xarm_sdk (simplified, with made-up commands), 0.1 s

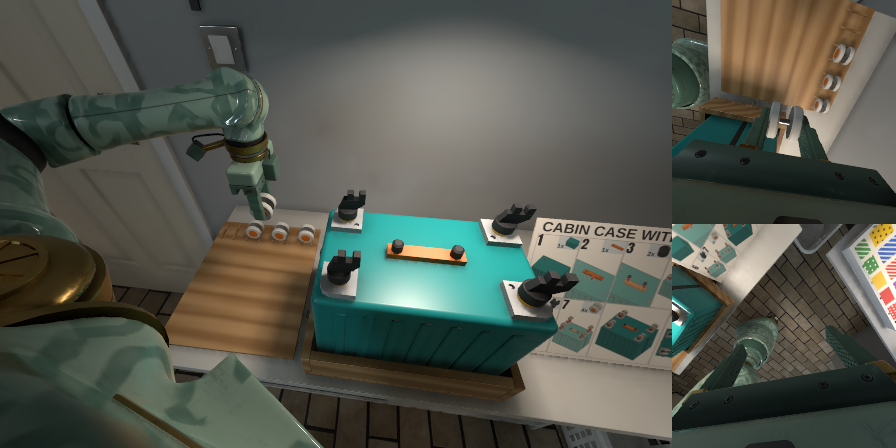R 415 -390 501, 0 0 -100, 0 -100 0, 110. L 377 421 262, 0 1 -100, 85 53 1, 37. Base. Head 38 45. Camera 142 50 625, 56 43 -71, 61 -79 0
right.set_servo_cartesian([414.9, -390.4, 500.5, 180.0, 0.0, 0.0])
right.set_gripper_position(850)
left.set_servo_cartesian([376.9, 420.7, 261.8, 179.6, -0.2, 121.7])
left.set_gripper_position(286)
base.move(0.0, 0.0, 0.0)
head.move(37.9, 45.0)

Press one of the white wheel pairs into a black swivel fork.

right.set_servo_cartesian([415.0, -390.6, 500.4, 180.0, 0.0, 0.0])
left.set_servo_cartesian([375.1, 376.3, 297.0, 180.0, -0.1, 121.6])
left.set_gripper_position(209)
base.move(0.0, 0.1, 0.0)
